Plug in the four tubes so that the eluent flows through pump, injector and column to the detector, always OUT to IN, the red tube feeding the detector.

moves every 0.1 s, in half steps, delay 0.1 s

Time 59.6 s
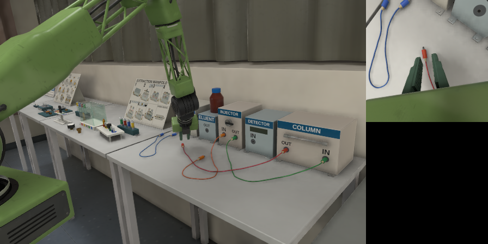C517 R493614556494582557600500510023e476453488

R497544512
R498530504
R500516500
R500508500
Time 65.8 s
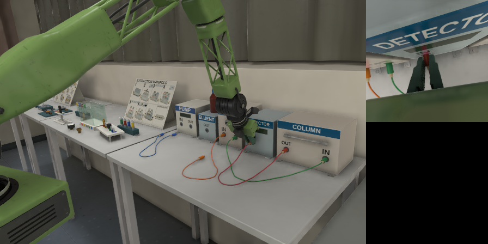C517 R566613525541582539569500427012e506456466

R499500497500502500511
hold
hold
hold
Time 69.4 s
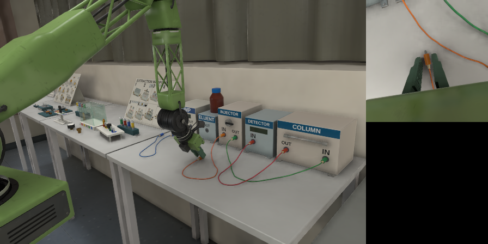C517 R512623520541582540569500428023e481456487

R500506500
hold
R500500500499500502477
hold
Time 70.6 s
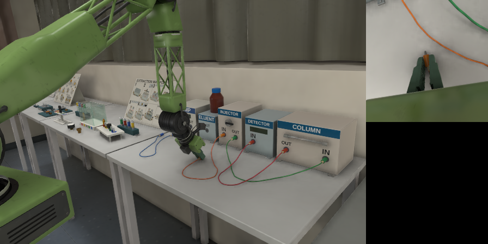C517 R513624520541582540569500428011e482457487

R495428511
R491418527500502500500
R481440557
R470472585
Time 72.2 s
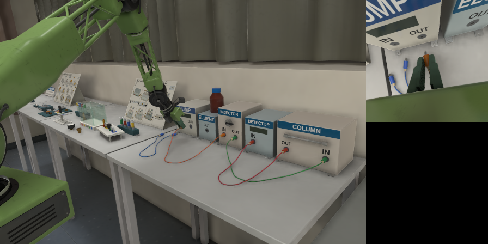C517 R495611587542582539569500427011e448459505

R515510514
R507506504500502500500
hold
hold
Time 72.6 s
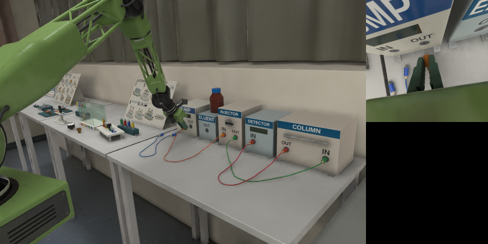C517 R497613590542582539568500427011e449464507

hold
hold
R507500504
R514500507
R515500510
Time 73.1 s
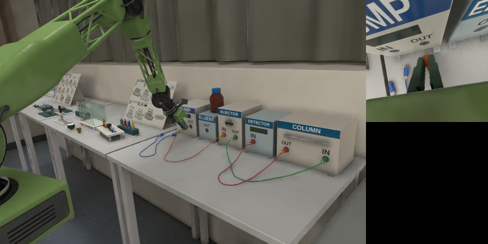C517 R498613590542582539568500427011e450464507

R513500511
R511500510
R511500510
R509500509
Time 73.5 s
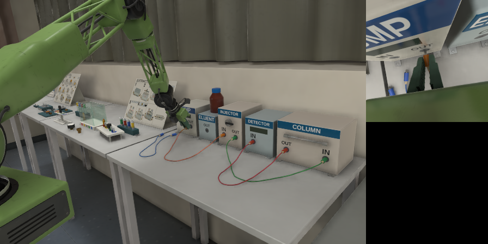C517 R501613592542582539568500427011e451465507

R512500512
R514500516
R518502518
R522502519
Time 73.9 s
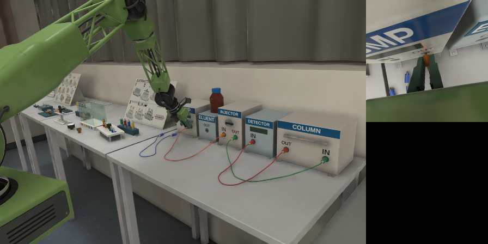C517 R501613593541583538568500427011e452466507

R524502523
R527502527
R527502527
R526500524
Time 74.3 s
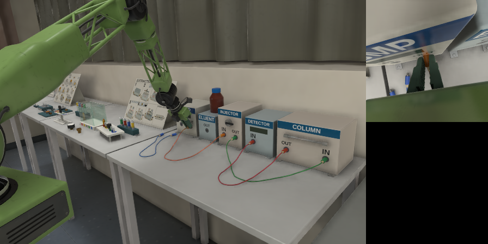C517 R502613594540583537568500427012e453467507

hold
hold
R514500513
R505500504
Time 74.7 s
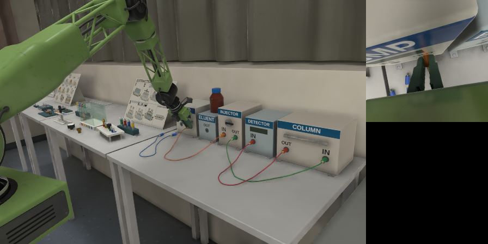C517 R502613594540584537568500427011e453467507

R502500501504500495500
R501500498
hold
hold
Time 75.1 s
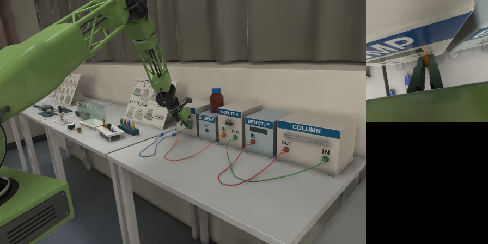C517 R502613594541582539568500427011e452467507

R500500500500500500500
hold
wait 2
R500500500500500500512
hold
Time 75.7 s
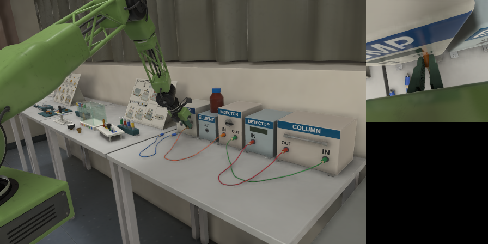C517 R502613594541582539568500427011e452467507

hold
hold
R498500499
R492488494
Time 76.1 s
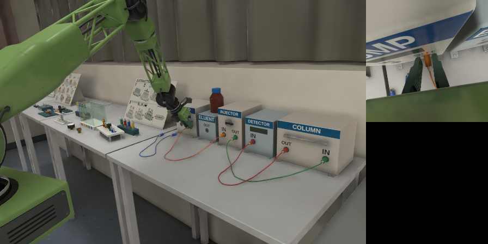C517 R502613594541582539568500427024e452467507

R482474487
R457472492500510500500
R430482506500522500500
R417502520498528499500
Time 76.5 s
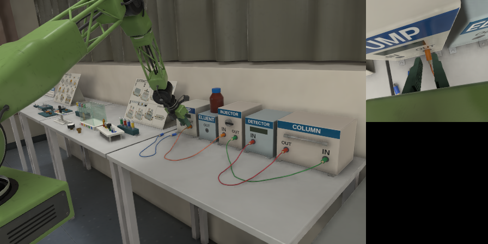C517 R497609593542582538566501425024e448462507

R422520527498530499500
R439524524500524500500
R460516518500516500500
R480506508
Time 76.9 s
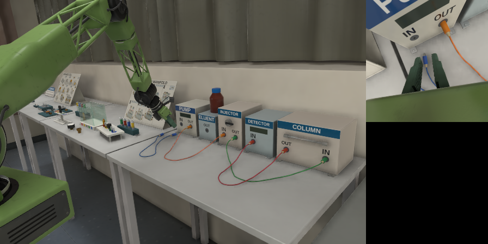C517 R481612598549582528550500413024e433466513

hold
hold
hold
hold
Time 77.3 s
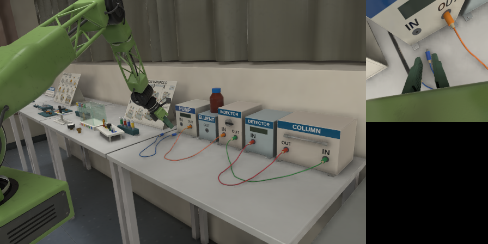C517 R478612599550582527547500412024e431468514

hold
hold
R501500498
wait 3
R505514503
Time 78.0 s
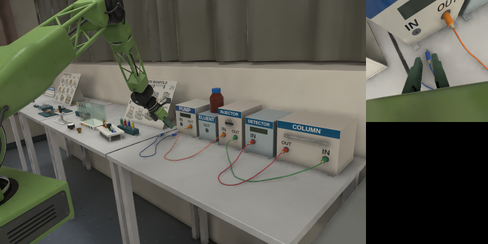C517 R478612598550582527547500412024e431468514

R509528504
R513542506501502498500
R514546509
R510540507500500500500
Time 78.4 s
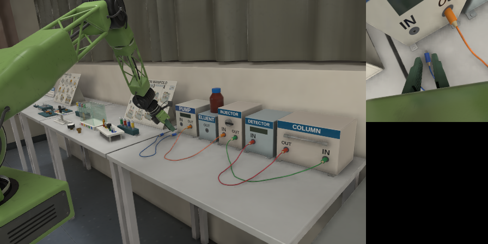C517 R480618599551582527546500411024e433473516

R507524504
R502510501
R499506502
hold
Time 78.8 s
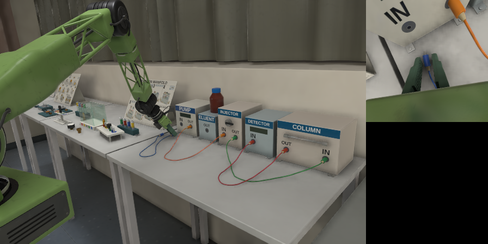C517 R482624600551582527546500411024e434478518

hold
R500502500500500500477
hold
hold
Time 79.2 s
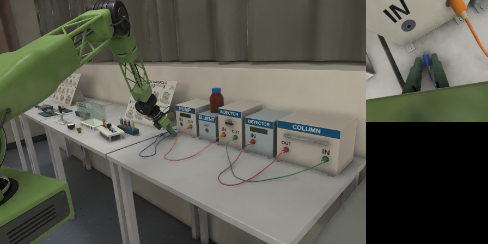C517 R482624600551582527546500411021e434478518

hold
hold
hold
hold
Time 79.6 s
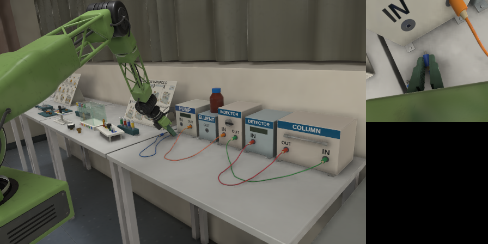C517 R482625600551582527546500411012e434479518

hold
R497478496
R494452490500496500500
R495426478500492500500
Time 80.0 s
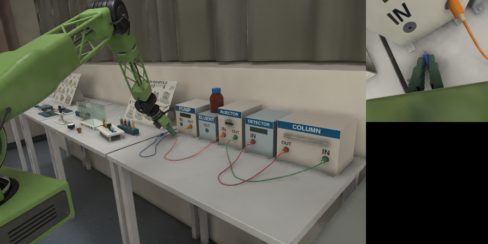C517 R481621600551582527547500412012e434477518

R504420464500490500500
R529442445499488502500
R556474427497488501500
R572496421500488500500
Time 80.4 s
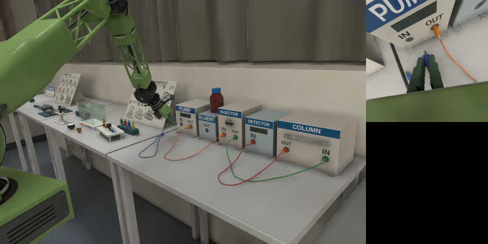C517 R485607590548582531554500416012e436460510

R569498422500486500500
R567500421500488500500
R569504427500488500500
R573514446500488500500
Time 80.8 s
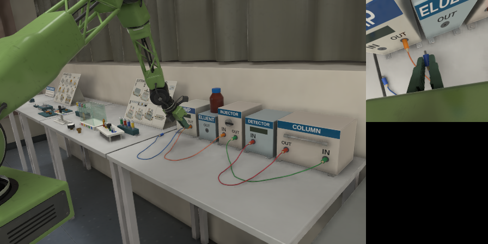C517 R501607573545582536562500421012e450453501

R576526468498488499500
R560532496498492499500
R536524513500496500500
R514514513
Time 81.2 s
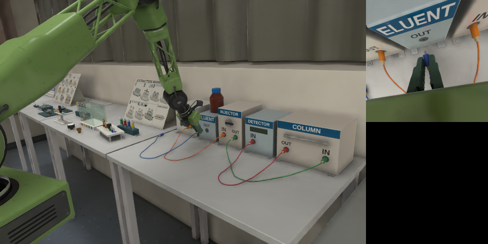C517 R515612568542582538567500426012e464456497

hold
hold
hold
R500500500
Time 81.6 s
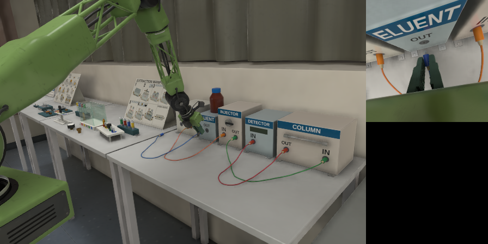C517 R516613569542582539568500426012e466459497

R502500501
R507500504500498500500
R513500506
R514500507
R515498510
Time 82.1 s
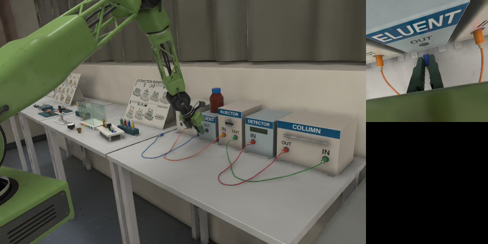C517 R518613570542582539568500427012e467459497

R513500511
R511500510
R509500509
R510500512
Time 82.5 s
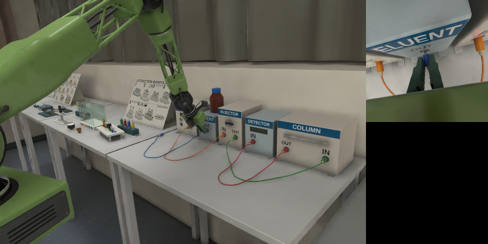C517 R520613571542582539568500427012e468460497

R514500516
R518500518
R520500519
R523500522
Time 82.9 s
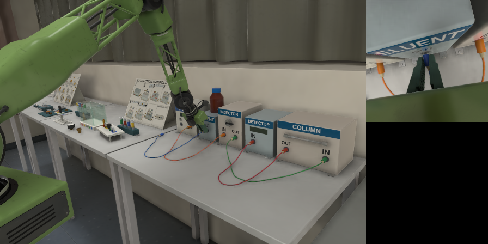C517 R521613572541583538569500427012e468461497

R528500525
R529500527
hold
hold
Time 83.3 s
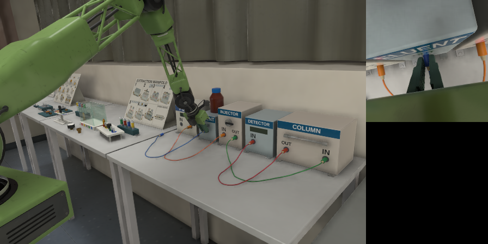C517 R522614573540584538569500427012e469462497

R514498513
R505498504
R502498501
R503498499
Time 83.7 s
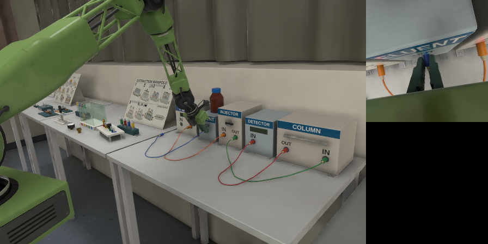C517 R522614573540583538569500427012e469461497

R502498496
hold
hold
R500500500500500500500
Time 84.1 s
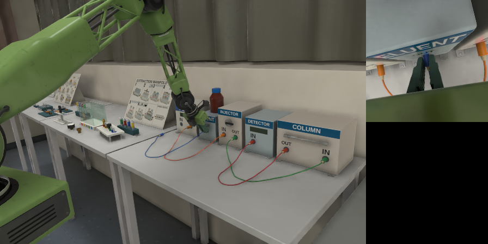C517 R522614573541582539569500427012e469461497

hold
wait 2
R500500500500500500511
hold
hold
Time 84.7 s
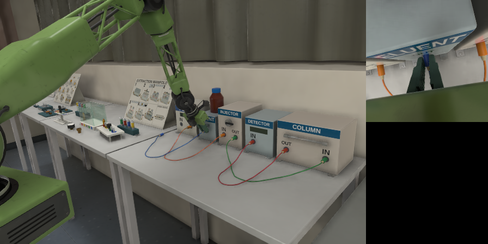C517 R522614573541582539569500427014e469461497

hold
R495492496
R486476487501502498500
R467464491501500498500
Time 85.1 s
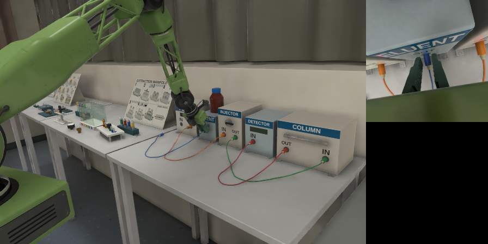C517 R521612572541582539569500427023e468461497

R435466511500494500500
R413482529500490500500
R404498547500490500500
R405510554500490500500
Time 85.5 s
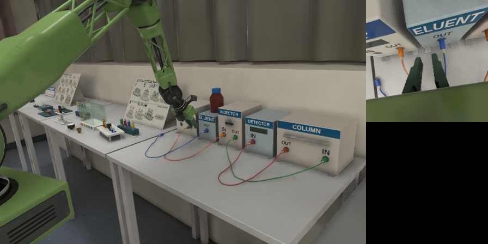C517 R505607576540582542572500431023e459454498

R404514556500490500500
R403512557500488500500
R405512558500488500500
R406514556500490500500
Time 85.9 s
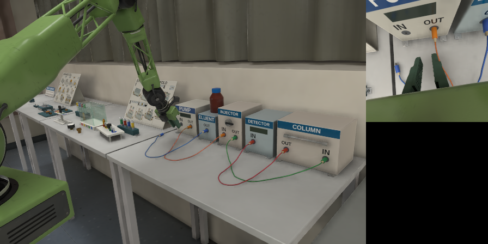C517 R484609589536582545578500437023e445457505

R408512556500490500500
R418510549500490500500
R440508536500492500500
R463506522
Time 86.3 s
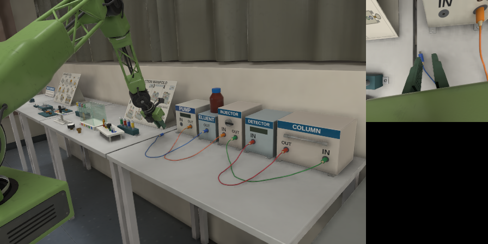C517 R465612600533582547582499443023e432461511

R485502508
hold
hold
hold
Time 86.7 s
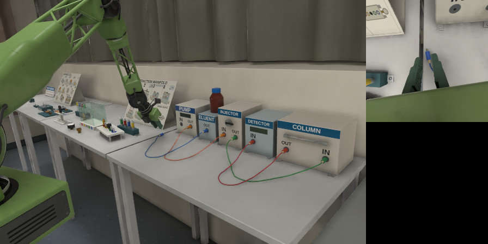C517 R462612602533582547583499444023e428462512

R503514504
R507528508
R512542512501502503500
R511544514
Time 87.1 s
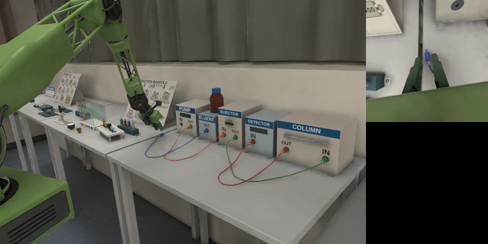C517 R463617603533582547582500443023e429465514

R506538510
R504524506
R502512501
R502508501
